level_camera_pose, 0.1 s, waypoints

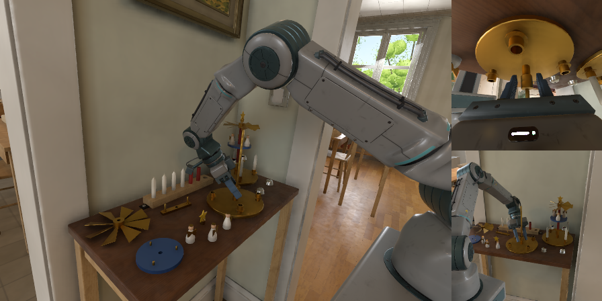R 66 324 671, 62 79 3, -5 0 100, 40. Base. Camera 369, 3 27 96, 100 -9 0
R517581418562579503495500600040 B500500500

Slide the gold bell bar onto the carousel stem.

R512574418562579503495500600040
